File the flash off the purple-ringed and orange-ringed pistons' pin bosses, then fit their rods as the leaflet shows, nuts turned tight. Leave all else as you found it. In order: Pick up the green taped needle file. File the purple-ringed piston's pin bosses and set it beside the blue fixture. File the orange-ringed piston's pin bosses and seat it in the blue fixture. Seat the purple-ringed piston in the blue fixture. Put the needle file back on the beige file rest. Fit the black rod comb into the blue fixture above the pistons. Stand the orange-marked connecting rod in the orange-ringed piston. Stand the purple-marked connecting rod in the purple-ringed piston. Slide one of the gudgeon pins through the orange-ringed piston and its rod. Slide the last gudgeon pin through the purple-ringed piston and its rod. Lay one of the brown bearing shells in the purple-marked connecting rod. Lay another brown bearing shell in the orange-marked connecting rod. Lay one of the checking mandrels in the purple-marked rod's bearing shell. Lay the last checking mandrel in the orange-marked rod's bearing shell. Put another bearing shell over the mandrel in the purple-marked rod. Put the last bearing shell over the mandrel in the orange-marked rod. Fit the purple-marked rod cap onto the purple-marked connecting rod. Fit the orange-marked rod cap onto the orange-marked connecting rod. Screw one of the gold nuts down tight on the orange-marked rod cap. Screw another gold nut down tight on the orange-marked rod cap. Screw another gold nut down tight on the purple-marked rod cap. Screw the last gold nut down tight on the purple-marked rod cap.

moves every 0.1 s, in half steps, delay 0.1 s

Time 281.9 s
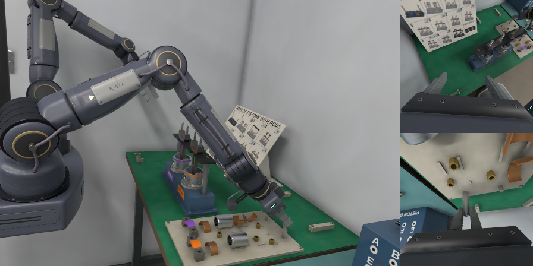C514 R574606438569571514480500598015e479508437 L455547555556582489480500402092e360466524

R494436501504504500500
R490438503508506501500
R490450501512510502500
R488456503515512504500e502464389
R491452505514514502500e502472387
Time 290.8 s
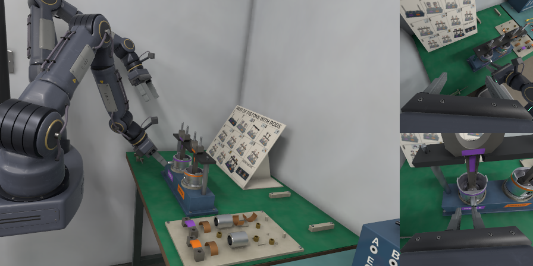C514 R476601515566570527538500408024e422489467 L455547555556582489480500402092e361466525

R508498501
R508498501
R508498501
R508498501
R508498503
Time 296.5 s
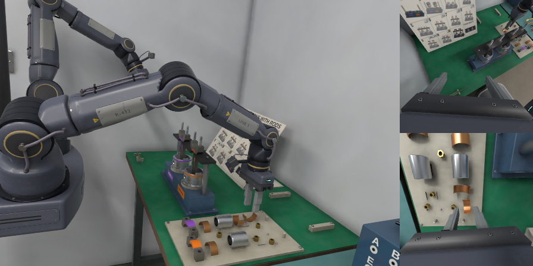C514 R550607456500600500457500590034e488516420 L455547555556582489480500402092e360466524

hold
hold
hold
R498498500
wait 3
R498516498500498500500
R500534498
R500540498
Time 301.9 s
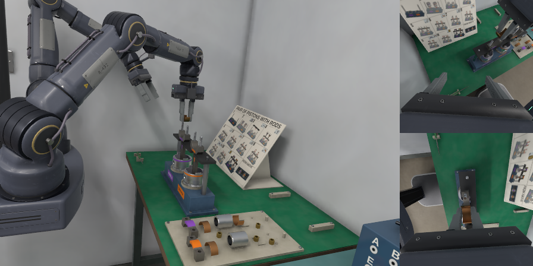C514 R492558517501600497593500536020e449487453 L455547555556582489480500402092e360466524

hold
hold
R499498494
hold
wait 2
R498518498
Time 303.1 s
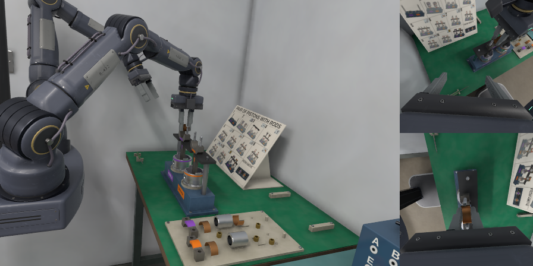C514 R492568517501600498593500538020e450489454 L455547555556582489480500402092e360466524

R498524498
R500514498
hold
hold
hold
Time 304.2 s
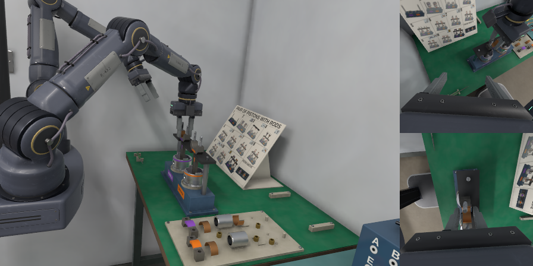C514 R492573517501600498592500538031e451490455 L455547555556582489480500402092e360466524

R500480496
R500450496
R504424487502502500494
R515412474
R527410460500502500500
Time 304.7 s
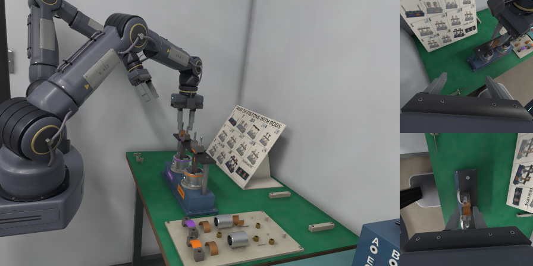C514 R492564516501600498593500538031e450487453 L455547555556582489480500402092e360466524

R536416449
R542426436500502500500
R549440425500504500500
R554464419
R558494414500502500500
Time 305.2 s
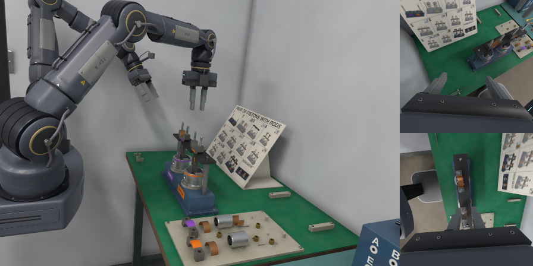C514 R503543501501600499593500536025e452481442 L455547555556582489480500402092e360466524

R556528416500502500500
R549554425500502500500e529502460
R544570434500504500500
R539578443
R537584445502502500500
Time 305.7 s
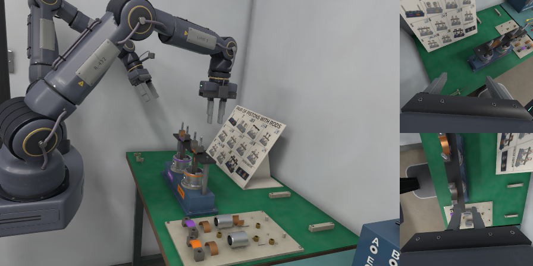C514 R518552481501600499594500533025e458480431 L455547555556582489480500402092e360466524

R535586445502502500500
R536586447
R536586447500504500500
R536584447
R535584445502502498500
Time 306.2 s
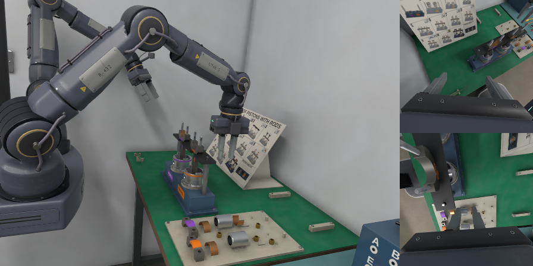C514 R528576467500600499595500531025e467487428 L455547555556582489480500402092e360466524

R535586445502502498500
R535586445
R530580454500502500500
R520566469
R510546483
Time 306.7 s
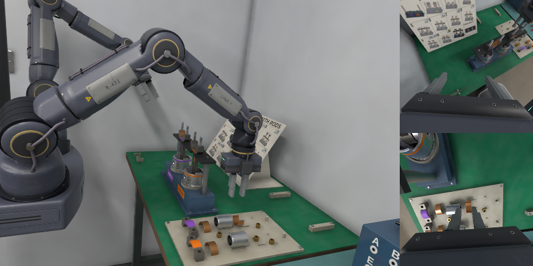C514 R538599453500600500596500529025e478498425 L455547555556582489480500402092e360466524

hold
hold
R498498500
hold
R500508500500502500500
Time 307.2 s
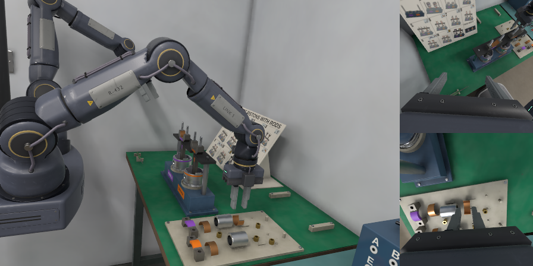C514 R540605451500600500596500529025e480502425 L455547555556582489480500402092e360466524

R500526500502504500500
R500538500
R500540498
R500532498
R498524498
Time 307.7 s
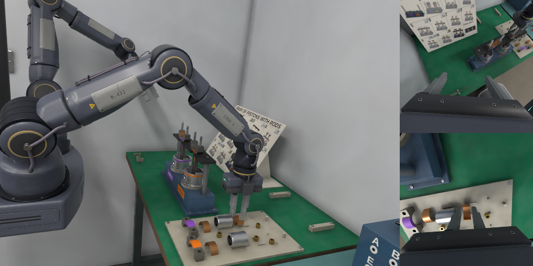C514 R540613451500600501596500527025e483506426 L455547555556582489480500402092e360466524

R498514500
hold
R498500498
hold
hold
R498498498500500500475
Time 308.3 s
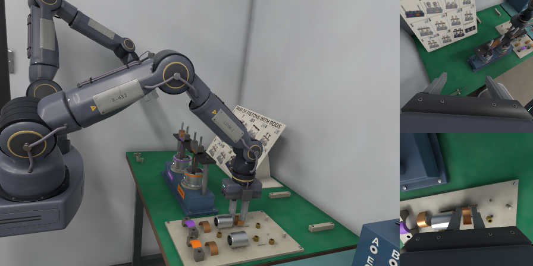C514 R540617451500600501596499527025e484508426 L455547555556582489480500402092e360466524

hold
hold
hold
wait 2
R498480500
R496450502
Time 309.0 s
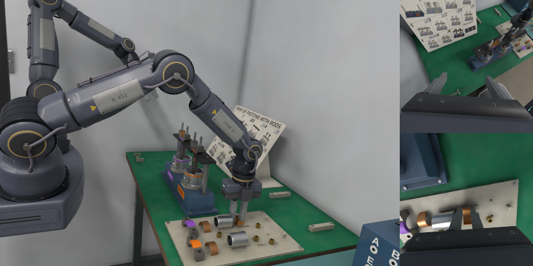C514 R540617451500600501596500527019e484508426 L455547555556582489480500402092e360466524

R491422507
R480410517502498502500
R471402528
R466402531502498502500
R466404533502498502500
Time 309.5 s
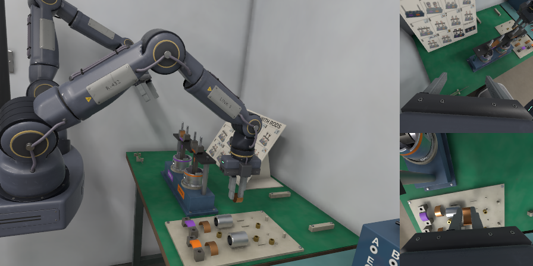C514 R536596455500600502596499528019e476496425 L455547555556582489480500402092e360466524

R466402533504496501500e464456486
R466402533504496501500
R464402531504498501500
R464402533504498501500
R466404533502496502500
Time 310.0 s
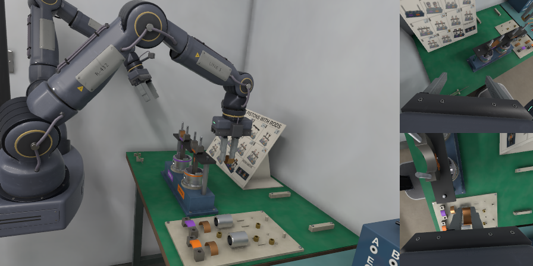C514 R527570464499600505595499531019e465483422 L455547555556582489480500402092e360466524

R464402535504496503500
R462406535
R453416542504498501500
R441440556504496501500
R437482560504496501500
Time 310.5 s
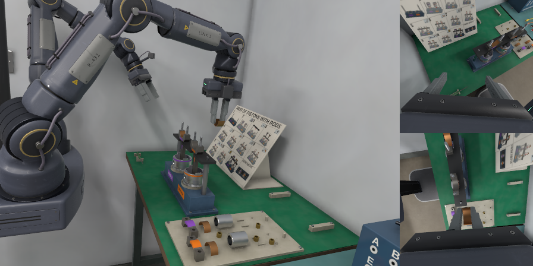C514 R516545474497600509594500533019e456476422 L455547555556582489480500402092e360466524

R444534553504496501500
R459564539
R474568521
R487548510502500500500
R494522501
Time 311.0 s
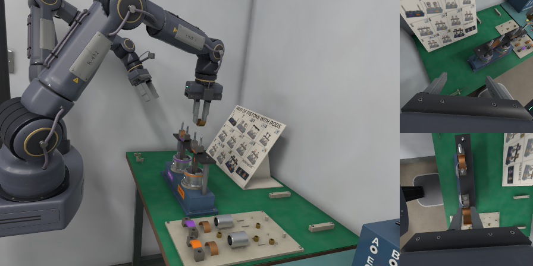C514 R504553487496599511593500536019e453475426 L455547555556582489480500402092e360466524

hold
hold
hold
R501516496502498502500
R501534496
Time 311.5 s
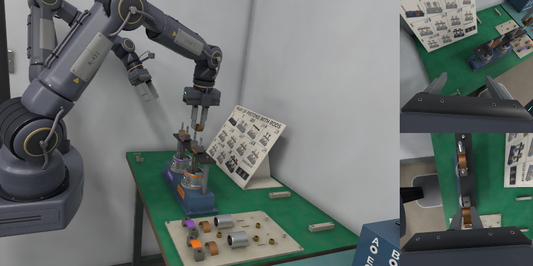C514 R503556487496599512593499536019e453475426 L455547555556582489480500402092e360466524

R501544496502500500500
R500544498
R498538498
R498532498
R500522498
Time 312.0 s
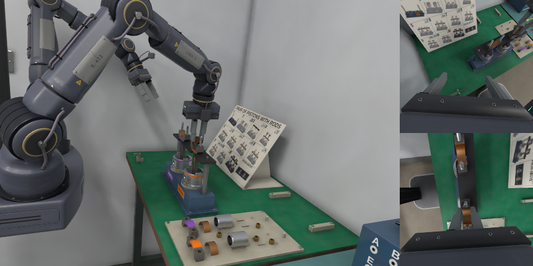C514 R504568487496599513593499536019e456478428 L455547555556582489480500402092e360466524

R500514498
hold
hold
hold
R498498496500500500512
hold
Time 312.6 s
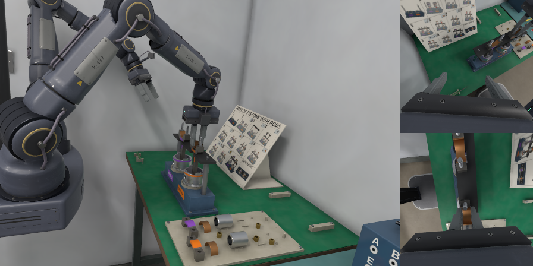C514 R504571487496599513593499536019e457478428 L455547555556582489480500402092e360466524

hold
hold
hold
hold
R500482498
R500452498
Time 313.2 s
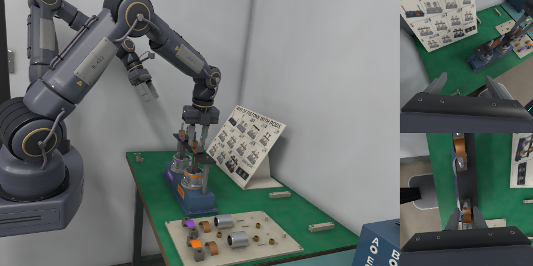C514 R504570487495599513593500536031e457478428 L455547555556582489480500402092e360466524

R509448479500500500529
R525476444498500498500
R538512421496500499500
R541532412496500499500
R543540410496500499500
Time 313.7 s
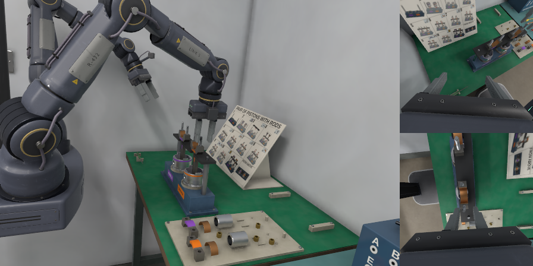C514 R510565475496599511593499536038e456476423 L455547555556582489480500402092e360466524

R541542412494500499500
R543542410e529516470
R541542412496500499500e530518470
R541542412496500499500
R540544414494500499500
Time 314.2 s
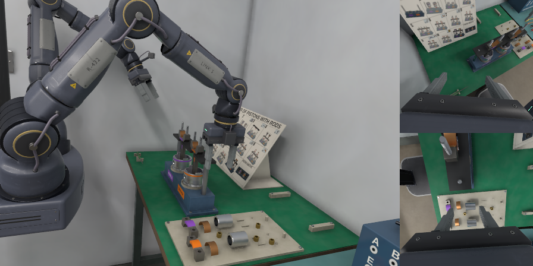C514 R522577451497600506593500537060e463479414 L455547555556582489480500402092e360466524

R540548414494500497500
R538556421496500497500
R537566425496500497500
R532572433496500499500
R524574447496502499500
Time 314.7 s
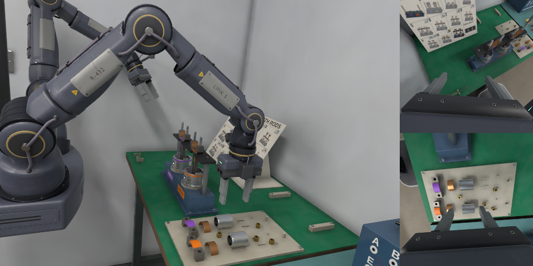C514 R533593429499600502593500537060e472487410 L455547555556582489480500402092e360466524

R514564466
R508546481498500498500
R501518494
hold
R498498500
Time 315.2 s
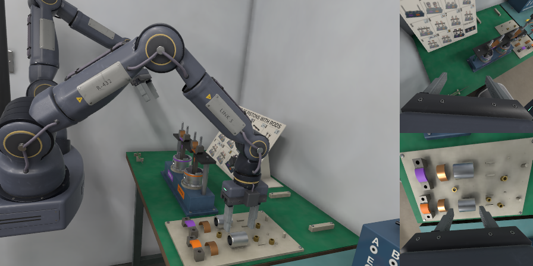C514 R536606423499600500593501536060e479495409 L455547555556582489480500402092e360466524

hold
hold
hold
R498498502
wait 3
R500518498
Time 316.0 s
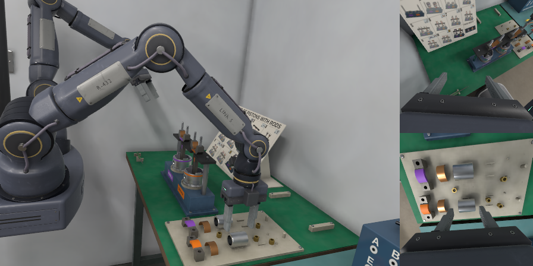C514 R537606423500600500593500536060e479495409 L455547555556582489480500402092e360466524

R500536498
R500534498502500500500
R500522500
R500510498
hold
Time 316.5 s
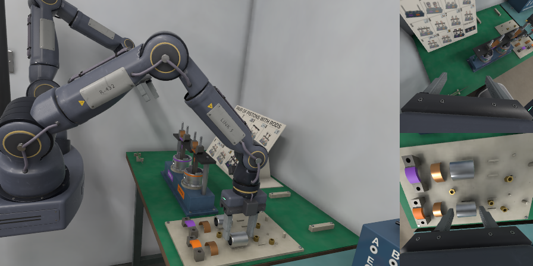C514 R537612423500600500593500536060e482499409 L455547555556582489480500402092e360466524

hold
R498498500
R498498500500498500460
R498498500500498500460
R498498498500500498460
hold
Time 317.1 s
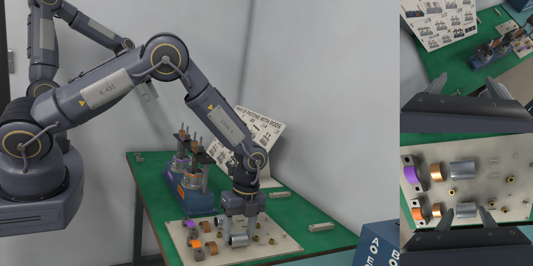C514 R537613423500600501593500537060e482500409 L455547555556582489480500402092e360466524

R498498500500500500460
R500498500500500500460
R498494500500500500490
R498466502500500500490
R495432509500500500490
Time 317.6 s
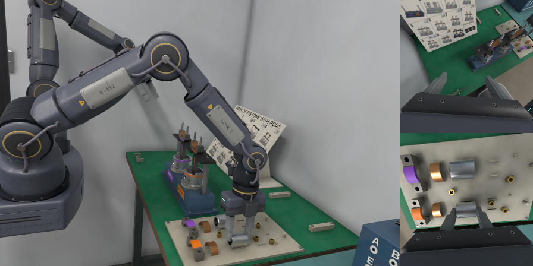C514 R537613423500600500593500537046e482499410 L455547555556582489480500402092e360466524

R485412524
R477408543
R474406554
R471406558
R471410556e460462505
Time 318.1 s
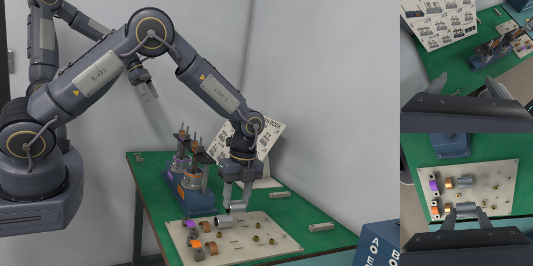C514 R533591432500600500593500537046e471487412 L455547555556582489480500402092e360466524

R471410556
R471408556
R471408558500498500500
R473408558
R471410558
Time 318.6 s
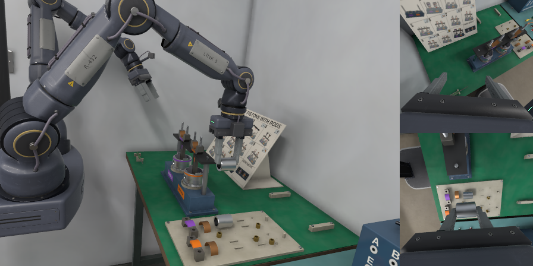C514 R525566447500600500593500537046e461477414 L455547555556582489480500402092e360466524

R469414560
R468420565
R463434575
R458450586
R453470593
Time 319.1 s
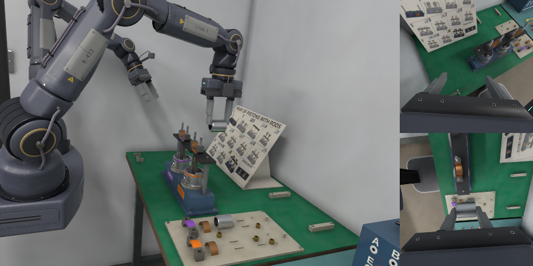C514 R516544465500600500593500537046e454474419 L455547555556582489480500402092e360466524

R452484597500498500500
R452494599
R454498597
R452500597
R450504597
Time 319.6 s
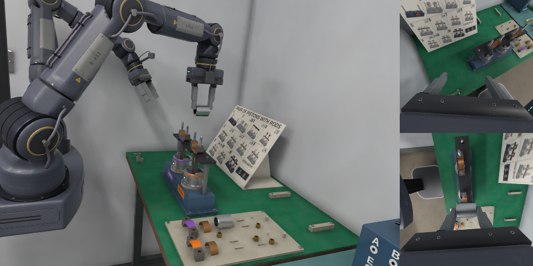C514 R504540492500600499593500538046e451477434 L455547555556582489480500402092e360466524

R453518593502498500500
R458534584
R471550556
R483552528
R495534509
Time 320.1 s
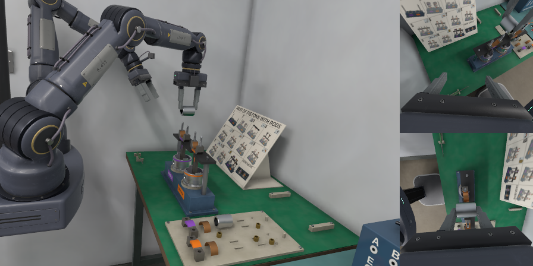C514 R492548516500600500592500539046e449485450 L455547555556582489480500402092e360466524

hold
hold
R498496496
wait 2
R499498494
hold
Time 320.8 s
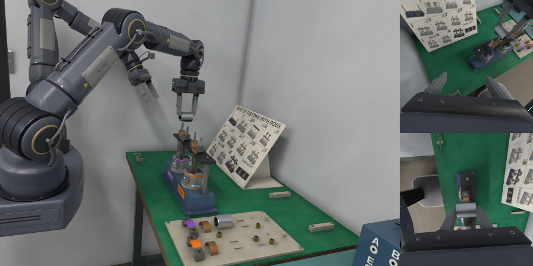C514 R492552517500600500592500539046e449486451 L455547555556582489480500402092e360466524

hold
hold
R500514496
R500534496500502500500
R500544496
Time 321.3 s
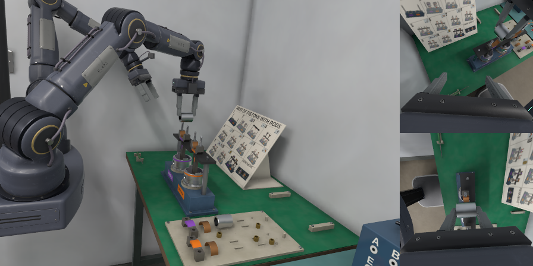C514 R492554517500600500592500539046e449485451 L455547555556582489480500402092e360466524

R500542496
R500536496
R498530496
R498522496
R500512498
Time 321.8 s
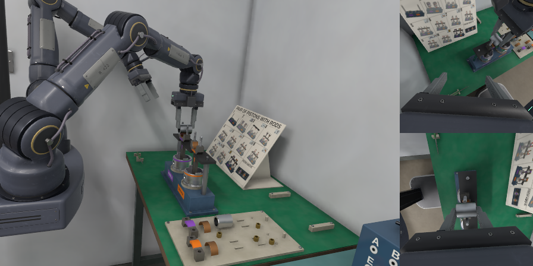C514 R492565516500600500593500538046e450487452 L455547555556582489480500402092e360466524

R500504498
hold
hold
R498498496502500500511
hold
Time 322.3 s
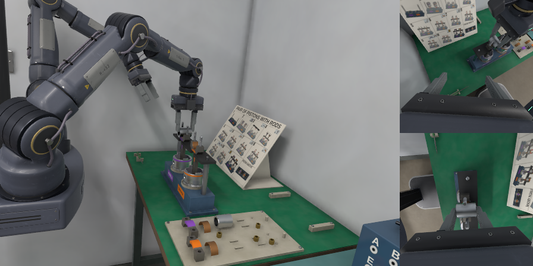C514 R492567517500600500593500538046e451488453 L455547555556582489480500402092e360466524

hold
hold
R500494496500498500503
R503470492500494500500
R508444483500486500500
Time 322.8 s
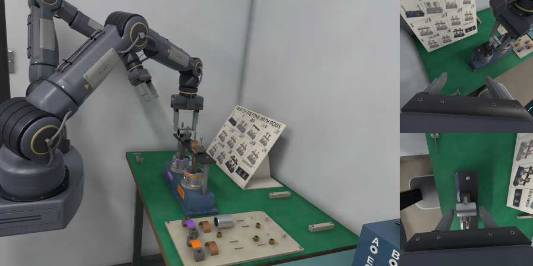C514 R492566516500600501592500539060e451487452 L455547555556582489480500402092e360466524

R517438460500466500500
R526450438500446500500
R533466425500438500500
R534480421498436500500
R536490421498434500500e528488438
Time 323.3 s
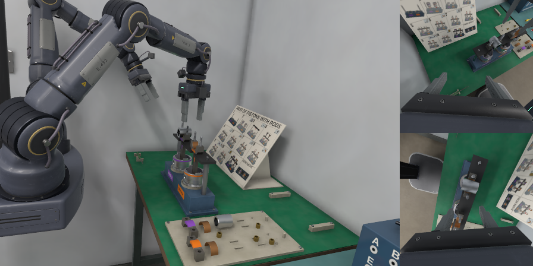C514 R499554503500600501568499573060e453481441 L455547555556582489480500402092e360466524

R538494419500432500500e528492438
R538496419500434500500
R538498417500434500500
R536498421500436500500
R538500419498434500500
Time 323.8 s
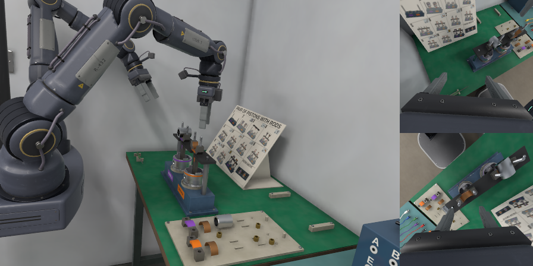C514 R510553481500600501513499599060e459478424 L455547555556582489480500402092e360466524

R538500417498432500500
R536502421500434500500
R533510425500434500500
R528520436500434500500
R525536444500434500500
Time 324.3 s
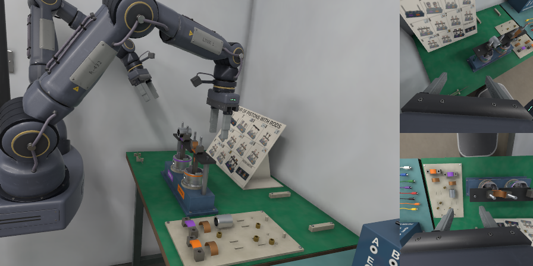C514 R520555460499600500452500587060e462478411 L455547555556582489480500402092e360466524

R521550455500436500500
R514564466500434500500
R511574474500434498500
R509580479500436498500
R507584479500434500500
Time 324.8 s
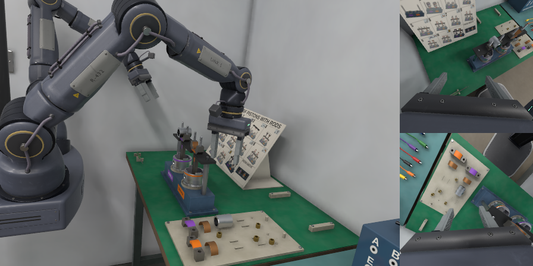C514 R525572451500600500409500542060e468483404 L455547555556582489480500402092e360466524

R508584481500434500500
R507586479500434500500
R507584479500434500500
R508580481500440498500
R504574485500454498500
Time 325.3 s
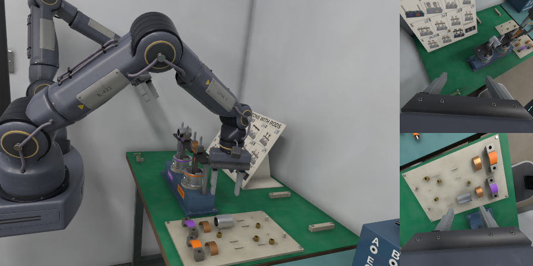C514 R528595445499600499402499482060e478494401 L455547555556582489480500402092e360466524

R503560490500470500500
R501530496502486500500
R500508498
R498498498500500498500
R498498498
